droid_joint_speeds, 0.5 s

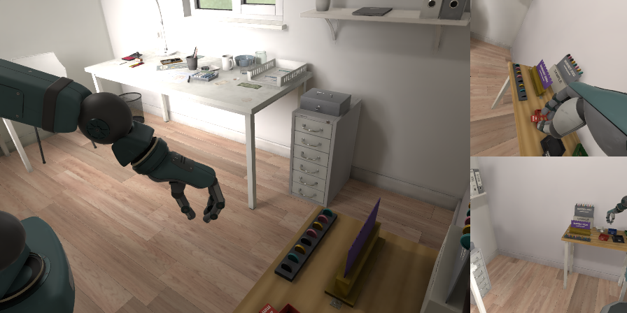R joints 33 -18 131 29 1, 390 -200 263, 0 1 -100, 83 -56 0, 14, tips 15 33 125, 21 61 126, 4 61 126. Torso joints 522. Base. Camera 193 -617 659, 48 70 -52, 80 -59 -5

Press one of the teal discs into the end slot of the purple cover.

[-0.14, 0.36, -0.06, -0.40, -0.38, 0.86, 0.000, 0.000, 0.000, 0.000, 0.000, 0.000, 0.000, 0.000, 0.000, 0.000, 0.000, 0.000, 0.000]
